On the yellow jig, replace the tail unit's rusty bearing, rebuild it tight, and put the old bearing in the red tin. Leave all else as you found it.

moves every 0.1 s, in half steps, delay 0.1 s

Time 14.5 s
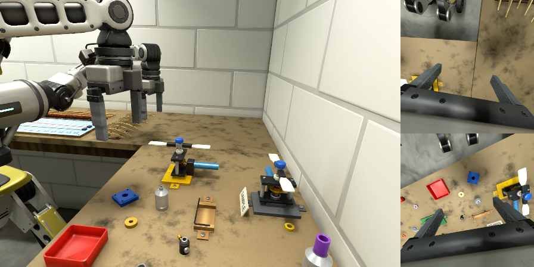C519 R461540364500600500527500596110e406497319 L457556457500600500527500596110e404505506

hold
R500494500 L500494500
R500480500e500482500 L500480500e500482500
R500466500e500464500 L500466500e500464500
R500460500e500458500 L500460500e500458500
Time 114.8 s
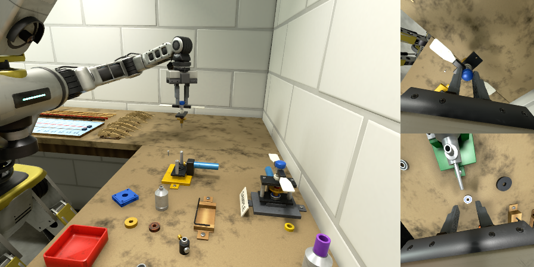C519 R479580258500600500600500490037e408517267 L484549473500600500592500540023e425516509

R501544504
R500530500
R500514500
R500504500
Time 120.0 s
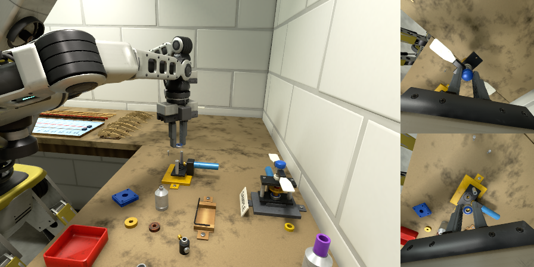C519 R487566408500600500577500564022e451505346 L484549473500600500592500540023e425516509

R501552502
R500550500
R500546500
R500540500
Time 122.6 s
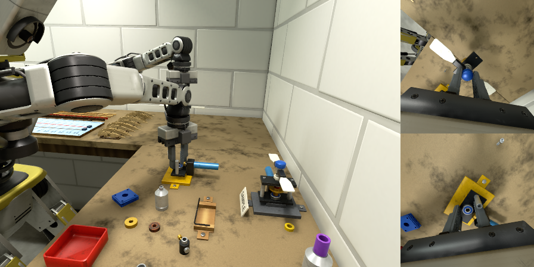C519 R487582408500600500577500564030e453514346 L484549473500600500592500540023e425516509

R500490500
hold
hold
R500500500500500500483
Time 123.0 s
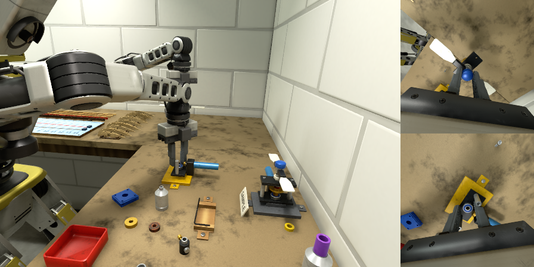C519 R487581408500600500577500564030e453513346 L484549473500600500592500540023e425516509

hold
hold
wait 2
R500506500
R500516500
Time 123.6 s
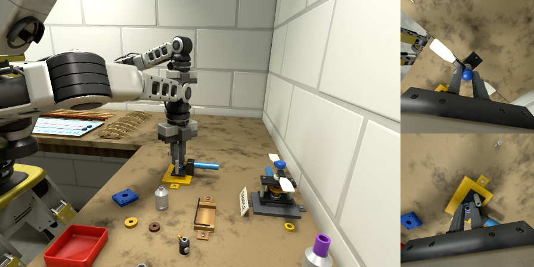C519 R487581408500600500577500564013e453513346 L484549473500600500592500540023e425516509

R500522500
R499526498
R499534498
R499542498
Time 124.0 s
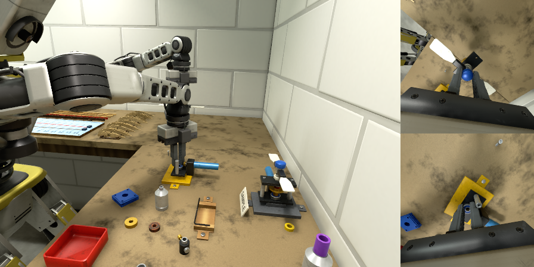C519 R487582408501600500577499564014e453513346 L483548473500600500592500540023e425516509

R499544498
hold
hold
hold
R499532498
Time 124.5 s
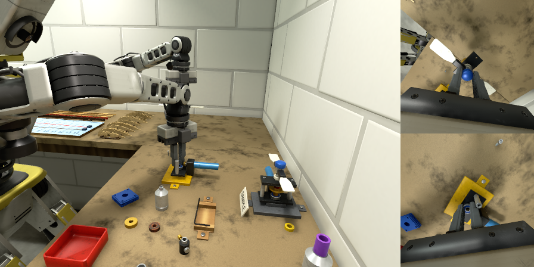C519 R487582408501600500577499564014e453514346 L483548473500600500592500540023e425516509

R499518498
R499506498
R499496498501500502517
R499494498
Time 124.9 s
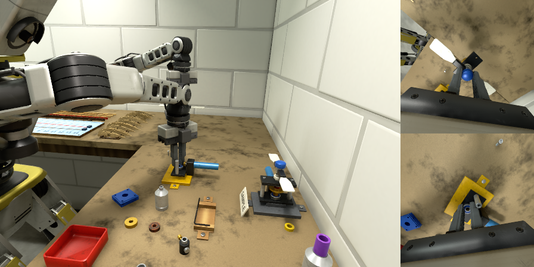C519 R487582408500600500577500564016e453514346 L484549473500600500592500540023e425516509

R500496500
hold
hold
R500506500
R500512500
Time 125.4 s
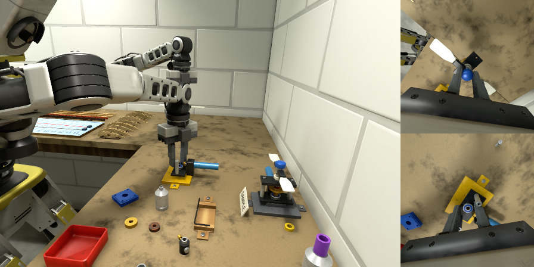C519 R487581408500600500577500564031e453513346 L484548473500600500592500540023e425516509

R498510501
hold
hold
R500500500500500500469
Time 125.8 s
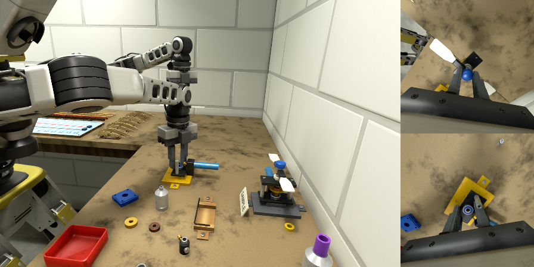C519 R486583408500600500577500564031e453514346 L484548473500600500592500540023e425516509

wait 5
R500496500
R500494500
R500492500
hold
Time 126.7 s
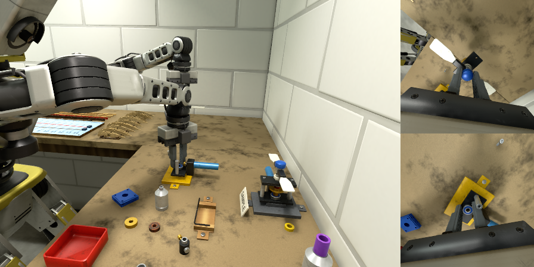C519 R487583408500600500577500564022e453514346 L484549473500600500592500540023e425516509

hold
R500500500
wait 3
R500500500500500500510
hold
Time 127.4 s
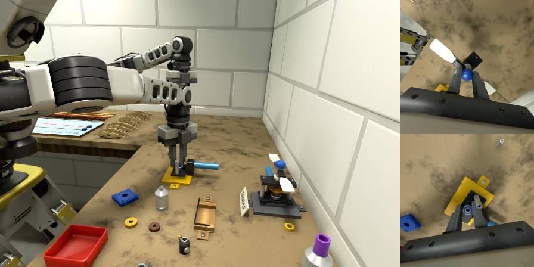C519 R487583408500600500577500564022e453514346 L484549473500600500592500540023e425516509

hold
hold
R499490498
R499462498
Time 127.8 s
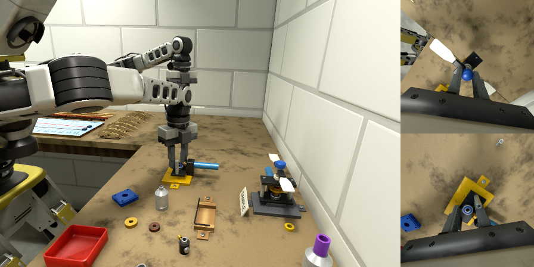C519 R487583408500600500577500564032e453514346 L484549473500600500592500540023e425516509

R500436500
R500422497
R494426484500506500500 L501496489
R487442454500522500500 L502492459
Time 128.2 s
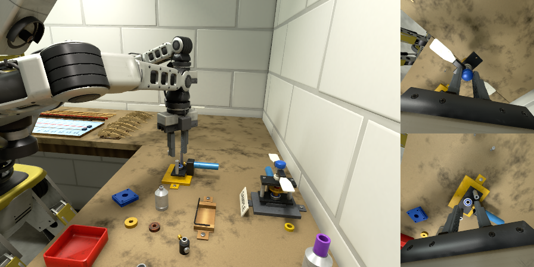C519 R486570408500600500577500564032e452508345 L484549473500600500592500540023e425516509

R479460429500536500500 L503486426
R475472411500542500500 L505482407
R472480406500544500500e476466407 L504482400500498500500
R472484406498546501500e469470408 L504482397
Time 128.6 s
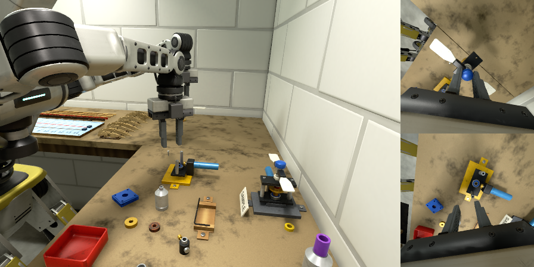C519 R482560394501600500590499544032e450500330 L485546459500600500592500540023e432514503

R472484406500546503500e466476414 L507480397
R472482406501546502500 L507480397
R471482404500546500500 L504482397500498500500e543472430
R471482404498546501500 L504482397e539470425
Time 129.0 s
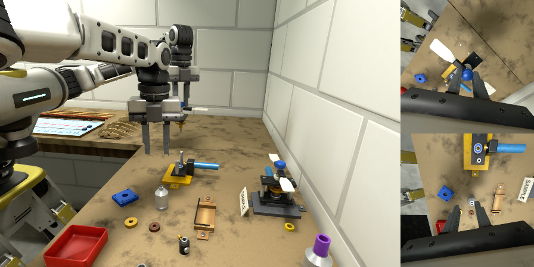C519 R476557373500600501600500510032e442494309 L486542436500600500591500541023e443509490

R472484406498546501497 L505484398e535478423
R472484406498546501500 L506490403e530484422
R473484410498544501500 L504504418e524492435
R478484424498536501500 L503526451
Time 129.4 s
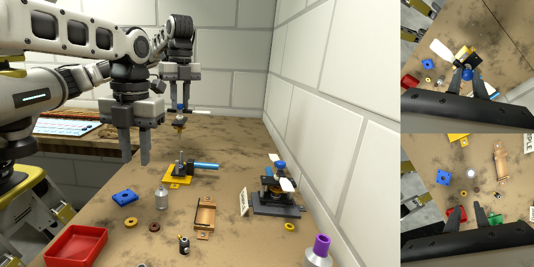C519 R470553351500600500597500474029e430493292 L487539414500600500591500542023e451504473

R483490446498526501500 L501536483
R492496475500514500500 L500522497
L500504500
L500498500500498500500
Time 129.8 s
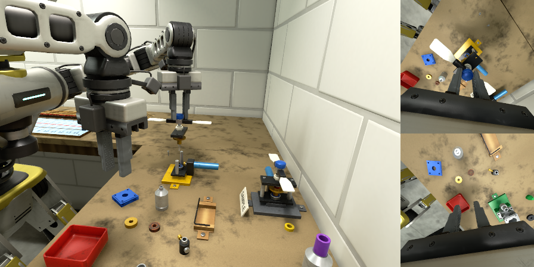C519 R467551339500600500589500454029e421494283 L488545407500600500591500542023e454505468

hold
hold
hold
hold
L498516501
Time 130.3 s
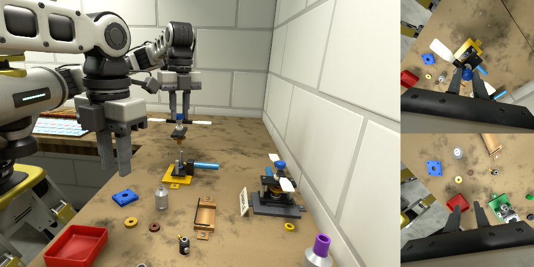C519 R467550339500600500589500454029e421494283 L488545407500600500591500542023e454505468

L498534501500502500500
L500542500
L500540500
L500536500
